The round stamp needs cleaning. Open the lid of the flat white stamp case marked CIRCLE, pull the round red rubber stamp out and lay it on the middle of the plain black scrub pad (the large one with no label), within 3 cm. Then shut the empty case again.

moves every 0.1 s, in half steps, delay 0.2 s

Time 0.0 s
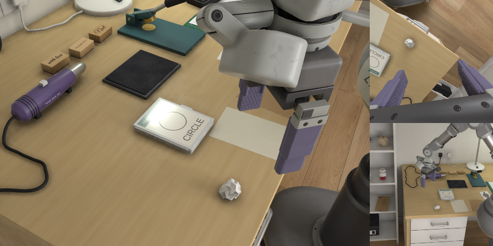C543 R530578332500600500531500405094e582463368

hold
R493512521500506500500
R482532552498516500500
R465554590496528499500
R455572618496536501500
R448582635496542501500
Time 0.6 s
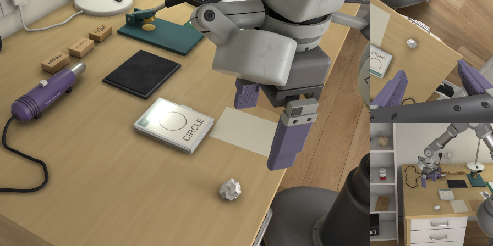C543 R529581336500600500526500404094e580463368

R447586643496544501500
R444588645496544501500
R444588645494544501500
R446588645496546501500
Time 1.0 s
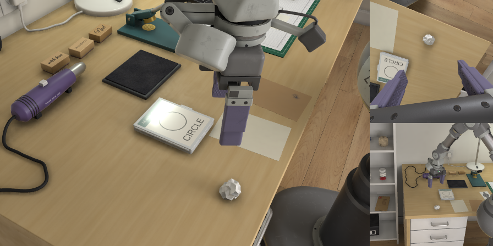C543 R520595358500600497503497400094e571468375

R444588647496546501500
R447588639496546501500
R453590628496546501500
R461590603496540501500
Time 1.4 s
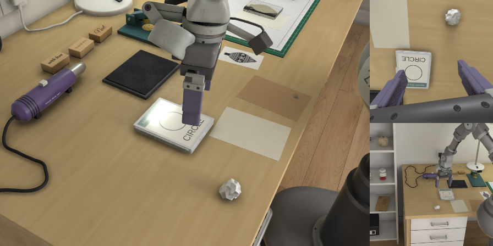C543 R511610382499600494477494403094e558477387

R472588574498532502500
R483570544498520502500
R493542521
hold
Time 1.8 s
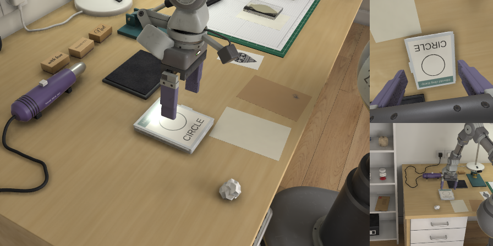C543 R505624398497600492457492410094e548490400

hold
hold
hold
hold
R500498498
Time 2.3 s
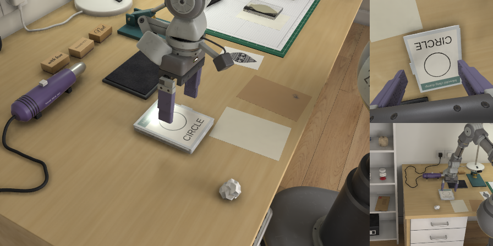C543 R504628400496600492454491412094e546495403

hold
hold
R500498500
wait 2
R498524498
R499548496498500502500
R499558496
R498548498
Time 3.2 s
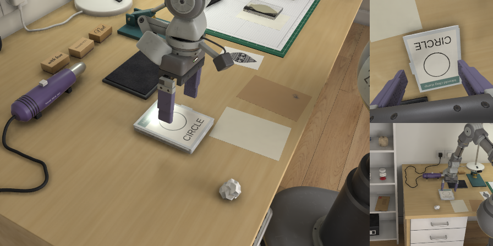C543 R504628400496600492454491411094e545495402

R498530500
R500518500500500500492
R500512500502500500500
R502512502504500499500
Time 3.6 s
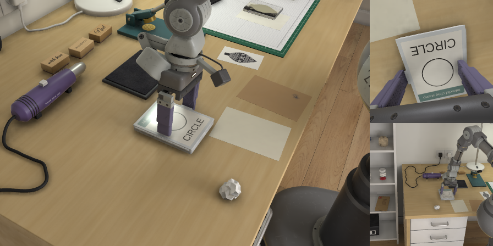C543 R504636399496599491455490411094e543502404

R502510502507500497500
R503508505509500495500
R505508507511500494500
R505508507513500492500
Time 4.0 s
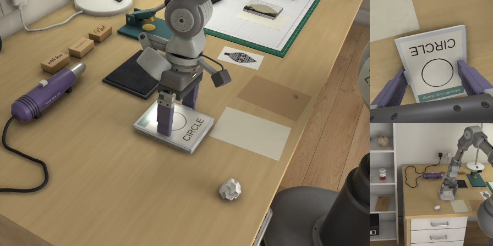C543 R504636399495599490455489412091e543502405

R505506507516500490500
R507506507518500491500
R505506507516500490506
R505504507515500492510
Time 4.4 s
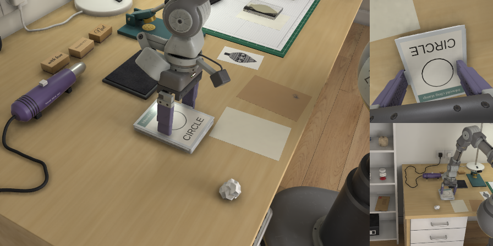C543 R504636399497600494454493411090e543501401

R505500507
R505498505
hold
hold
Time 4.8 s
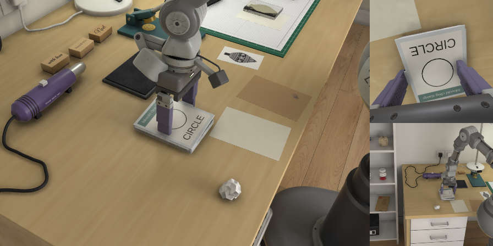C543 R504635399499600499454498411090e543501395

hold
hold
hold
R502486502
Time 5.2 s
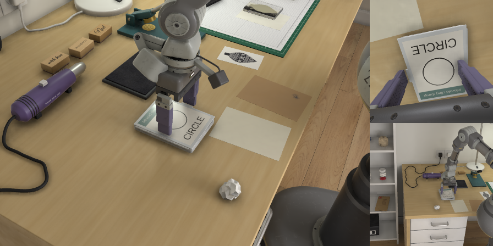C543 R504635400500600501454501411094e543501393

R503472505502496498460
R506462511501474496460
R511462518501448494460
R514474527502414490500
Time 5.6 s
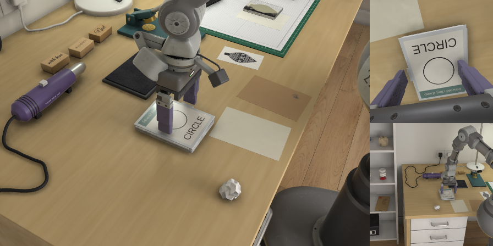C543 R504633400501600502455502411094e544500393

R517486531502390488500
R521498536503372484500
R522504540503364484500
R520506540503364484500
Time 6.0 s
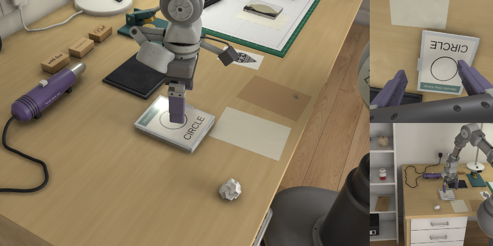C543 R506628404504600504494504400094e545496397

R518506537502372486462
R515506531502392488500
R510504524502416490500
R506502515501448494500
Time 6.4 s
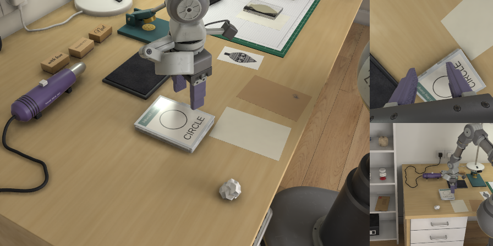C543 R510629410508599510565503424054e545496403

hold
hold
hold
hold
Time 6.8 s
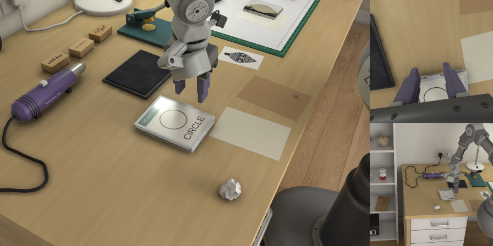C543 R511630413507599514589500454044e545496406

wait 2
R500516498500500500497
R500532498500500500496
R501538496
R499530496500500500497
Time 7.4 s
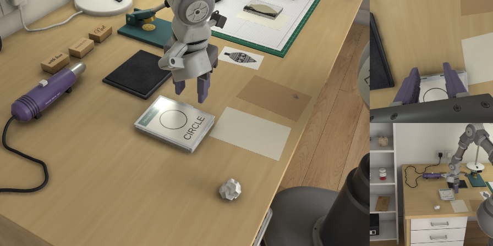C543 R511631413507599514589500454044e545497406

R499516496
R499506496500500500497
hold
hold
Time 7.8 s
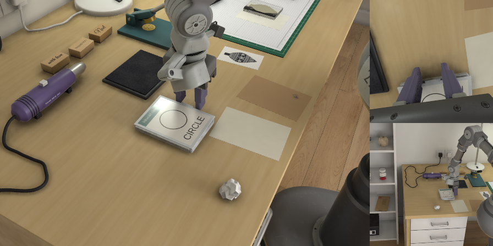C543 R511636413507599514589500454034e543501405

R500500498500500500497
hold
R498498498500500500497
hold
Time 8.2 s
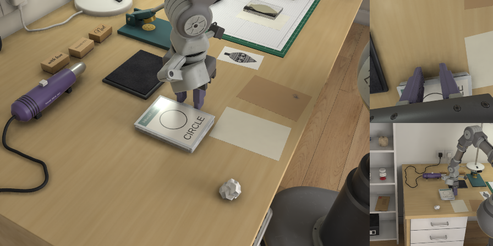C543 R511636412507599514589500454031e543501405

R500498500500500500497
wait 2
R500498500500500500496
R500494500500500500509
R498474498
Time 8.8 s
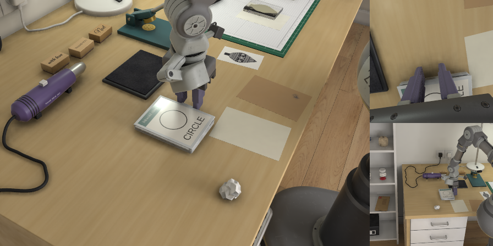C543 R511636412508599514589500454028e543501405

R497454493498500502500
R495450491484500510500
R496460489471500516509
R497476493473500514500
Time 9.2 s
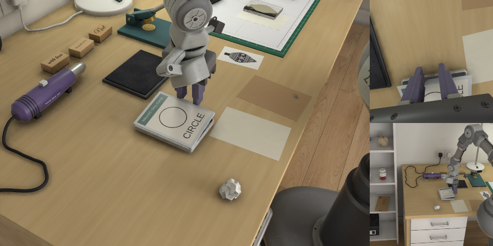C543 R510631411507599513589500454028e544499405

hold
hold
hold
hold
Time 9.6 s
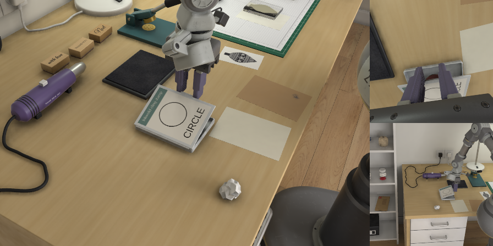C543 R510627410500600501589500454028e547493415

hold
hold
R500500502
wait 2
R499492494482500509500
R496480487465500517500
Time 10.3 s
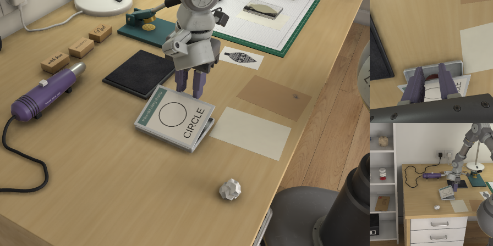C543 R510627410500600500589500454028e547493416

R491466480456500523500
R486456475458500522500
R481448467
R478446460491500505500
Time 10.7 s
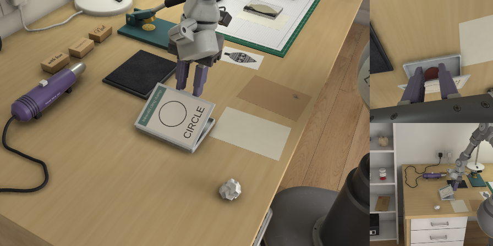C543 R509625408492598484589500454028e551492428

R475448455513500494500
R474452449529500484500
R472458445542500478500
R472462445550500476500
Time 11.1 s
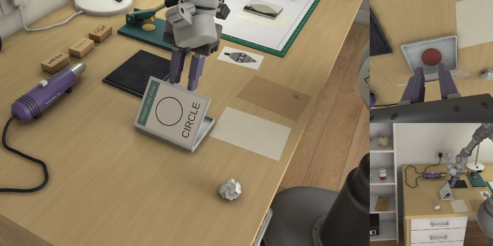C543 R505616402490597480589500454028e555489433

R472470445553500474500
R472476447552500476500
R477486454544500481500
R482492463533500485510
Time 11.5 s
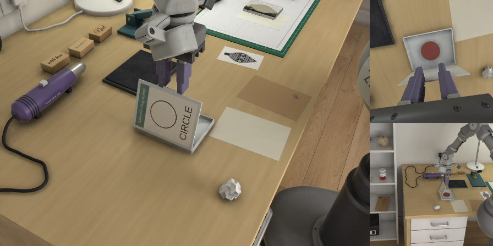C543 R501611393504600506589499454028e550486406

R489496478520500491508
R494498489
hold
hold
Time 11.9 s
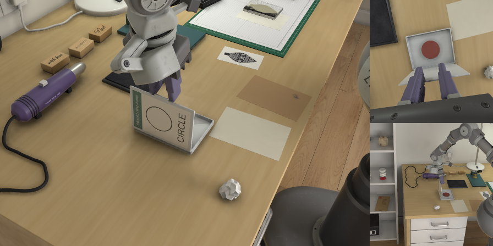C543 R498609388513596523589500454028e548492390

hold
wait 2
R506524513482500509540
R512548524465500519540
R517564533449500526540
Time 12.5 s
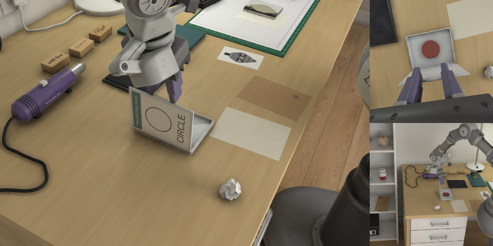C543 R498609387513596524589500454036e548493389

R517566533443500529540
R516566529453500525537
R514564527469500517500
R509546518482500509500
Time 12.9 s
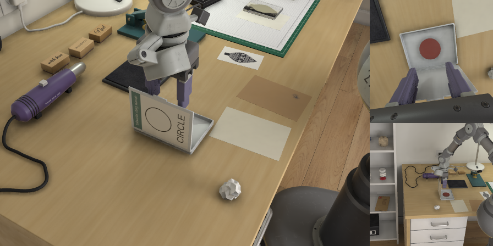C543 R500617391503600506589500454052e547491404

hold
R502508502
R502502500
hold
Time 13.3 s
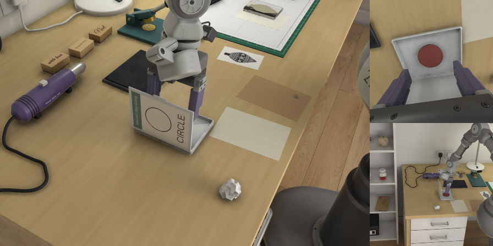C543 R501627395494599488589500455078e546496417

hold
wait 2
R505528507500500500494
R508556511500502500500
R507566509
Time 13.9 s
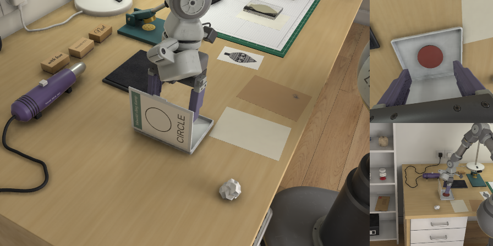C543 R502627395494599487589500455078e546496417

R503552505
R502528500
hold
hold
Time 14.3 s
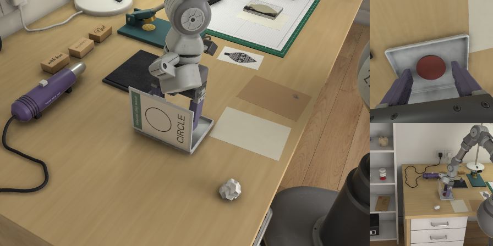C543 R503636396494599487589499454072e544503418

R500502500502500500460
R500500500500500500460
R502500500500500500460
R500500500500500500490
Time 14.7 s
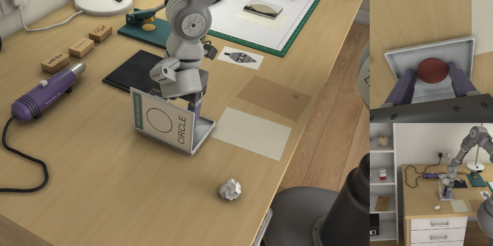C543 R503637396494599487589500454055e543504417

R500500500500500500490
R500500500500500500490
hold
hold
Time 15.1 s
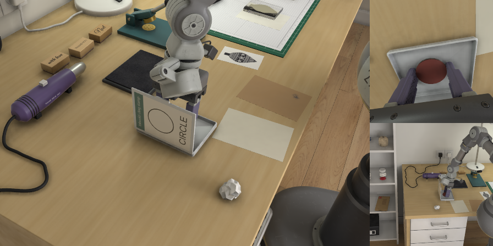C543 R503637396494599488589500454055e543504417

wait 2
R502500500489500506500
R502498500476500512500
R502498502467500517500
R502494502465500519500
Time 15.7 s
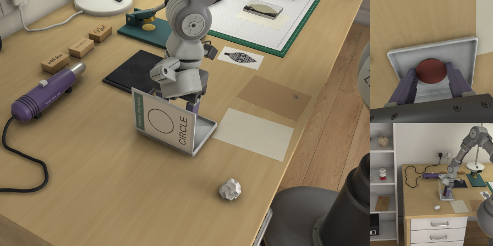C543 R503637396493599487589500454055e543504418

R500484502473500514500
R500472500
R498452500
R500440498
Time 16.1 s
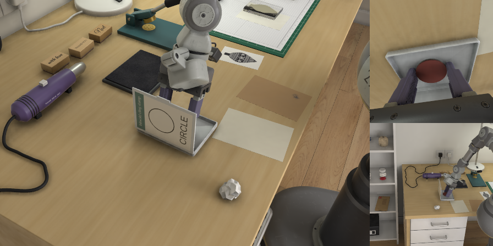C543 R503637396484594470589500454055e548508437

R500452500
R500472500
hold
hold
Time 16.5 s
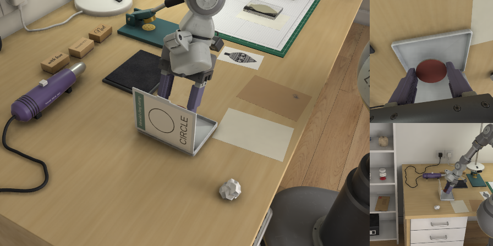C543 R503628396483593467589500454055e551502440

hold
hold
R489498520500520498500
R477498543500542498500
R465496567501564496500
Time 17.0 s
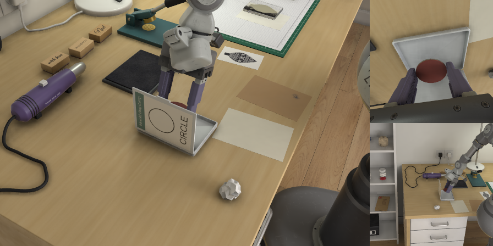C543 R503627396483593467589500454055e551501440

R458496582501578494500
R453496592503586492500
R452496596503590492500
R452496596503590494500
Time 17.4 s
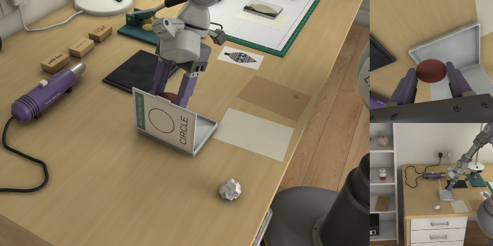C543 R498627405476593473571498430055e552499439

R455496594505592495500
R457496592505592493500
R460496587505590493500
R465498578505588493500
